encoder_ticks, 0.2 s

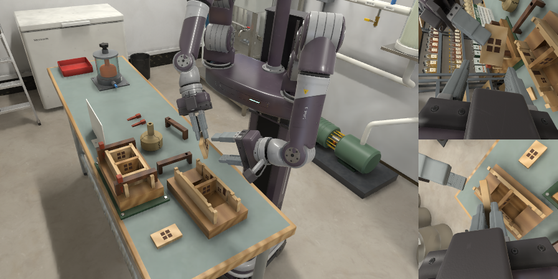R joints -24 0 58 85 77 27 -80, 427 83 249, 23 59 -77, 63 -70 -34, 11. L joints 29 47 7 106 -114 -77 -66, 443 173 259, 17 -92 -35, -14 33 -93, 62. Torso joints 832. Base. Camera 982 615 782, -60 -55 -58, -69 72 3
1774,2048,2706,3019,2928,2353,1134,11,2374,2579,2127,3251,750,1174,1299,62,832,0,0,2048

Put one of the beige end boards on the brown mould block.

1745,2070,2654,3070,2902,2273,1247,0,2390,2563,2117,3250,729,1156,1321,62,832,0,0,2048
